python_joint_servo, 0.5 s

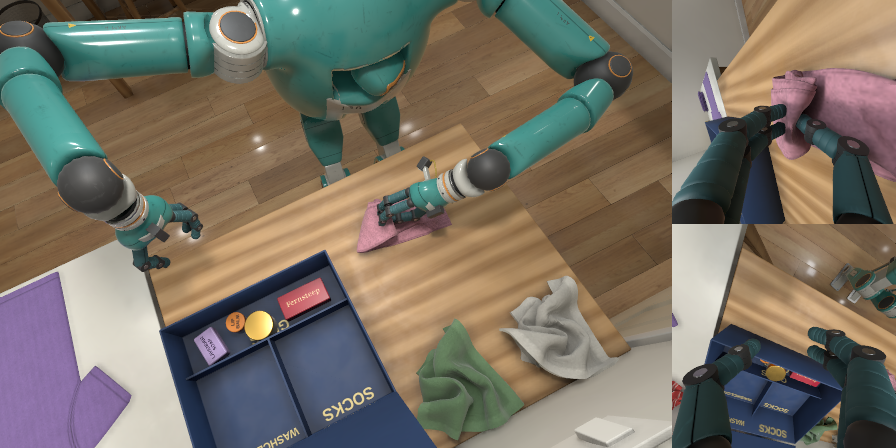R joints 101 121 -68 115 112 -91 -105, 370 -460 190, -1 1 -100, -58 82 1, 52, tips 0 -35 145, 12 34 147, -12 34 147. L joints 85 50 -63 111 -80 50 142, 405 -71 49, -19 -73 -65, 18 63 -76, 8, tips 0 21 146, 12 -5 147, -12 -4 147. Torso joints 383. Base. Camera 719 -216 852, -39 5 -92, 34 94 -9
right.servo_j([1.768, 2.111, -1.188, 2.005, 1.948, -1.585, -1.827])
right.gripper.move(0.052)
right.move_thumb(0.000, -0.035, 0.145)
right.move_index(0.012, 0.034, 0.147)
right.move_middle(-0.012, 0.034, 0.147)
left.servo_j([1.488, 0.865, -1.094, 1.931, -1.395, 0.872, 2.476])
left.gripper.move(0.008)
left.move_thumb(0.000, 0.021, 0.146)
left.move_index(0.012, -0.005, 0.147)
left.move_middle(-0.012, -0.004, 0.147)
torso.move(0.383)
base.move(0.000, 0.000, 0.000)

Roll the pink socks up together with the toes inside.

right.move_middle(-0.012, 0.034, 0.146)
left.servo_j([1.466, 0.884, -1.092, 1.948, -1.411, 0.842, 2.492])
left.gripper.move(0.001)
left.move_thumb(0.000, 0.012, 0.143)
left.move_index(0.012, 0.002, 0.144)
left.move_middle(-0.012, 0.003, 0.144)
